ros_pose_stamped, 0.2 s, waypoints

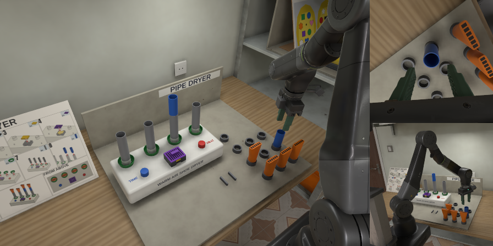R 435 -302 149, 1 1 -100, -86 50 0, 50. Base. Camera 44 415 743, 64 -43 -63, -56 -83 0
pose: {position: {x: 0.4349, y: -0.3025, z: 0.1491}, orientation: {x: -0.498, y: 0.867, z: 0.001, w: 0.004}}
gripper: {position: 0.0502}
base: {forward: 0.0000, left: 0.0000, turn_left: 0.000}

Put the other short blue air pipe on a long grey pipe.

pose: {position: {x: 0.4325, y: -0.3072, z: 0.1348}, orientation: {x: -0.501, y: 0.866, z: 0.002, w: 0.000}}
